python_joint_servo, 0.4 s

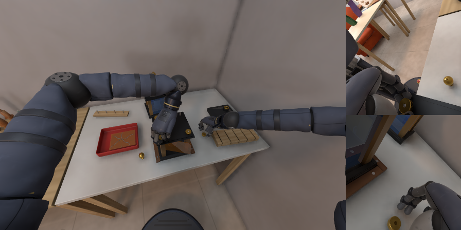R joints 97 48 -126 106 49 -31 57, 548 -186 38, 0 1 -100, 89 45 0, 37, tips 15 21 124, 24 73 125, 6 73 125, -9 40 66, -21 39 60. L joints 98 11 -101 87 124 -108 -135, 418 49 178, 0 0 -100, 86 -52 0, 18, tips 14 -30 124, 24 -63 125, 6 -64 125, -10 -43 56, -22 -42 51. Torso joints 696. Base. Head 0 45. Camera 132 0 590, 71 0 -71, 0 -100 0
right.servo_j([1.692, 0.844, -2.198, 1.852, 0.863, -0.542, 1.004])
right.gripper.move(0.037)
right.move_thumb(0.015, 0.021, 0.124)
right.move_index(0.024, 0.073, 0.125)
right.move_middle(0.006, 0.073, 0.125)
right.move_ring(-0.009, 0.040, 0.066)
right.move_little(-0.021, 0.039, 0.060)
left.servo_j([1.710, 0.198, -1.765, 1.512, 2.166, -1.891, -2.357])
left.gripper.move(0.018)
left.move_thumb(0.014, -0.030, 0.124)
left.move_index(0.024, -0.063, 0.125)
left.move_middle(0.006, -0.064, 0.125)
left.move_ring(-0.010, -0.043, 0.056)
left.move_little(-0.022, -0.042, 0.051)
torso.move(0.696)
base.move(0.000, 0.000, 0.000)
head.move(0.001, 0.782)

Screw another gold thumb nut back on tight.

right.move_thumb(0.015, 0.020, 0.124)
right.move_middle(0.007, 0.073, 0.125)
right.move_little(-0.021, 0.039, 0.059)
left.servo_j([1.711, 0.197, -1.764, 1.513, 2.167, -1.891, -2.356])
left.gripper.move(0.028)
left.move_thumb(0.014, -0.025, 0.125)
left.move_index(0.024, -0.067, 0.125)
left.move_middle(0.006, -0.068, 0.125)
left.move_ring(-0.010, -0.043, 0.057)
head.move(0.002, 0.783)
